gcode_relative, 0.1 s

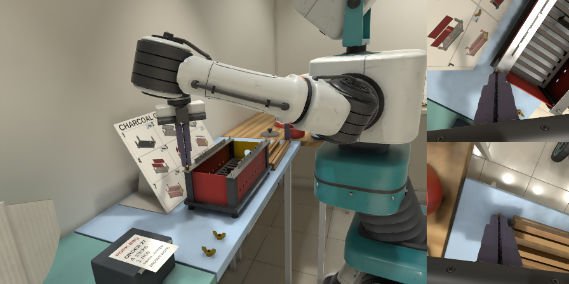R 421 -486 873, 0 0 -100, -33 94 0, 2. L 462 192 1001, 0 0 -100, -67 -74 0, 2. Base. Camera -52 764 1279, 56 -78 -29, -82 -56 -8

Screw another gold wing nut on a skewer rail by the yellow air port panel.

T1 G91 G1 X-0.4 Y-0.2 Z13.9 A0.0 B0.0 C0.0 S0.4
T2 G91 G1 X0.0 Y0.0 Z0.0 A0.0 B0.0 C0.0 S0.0
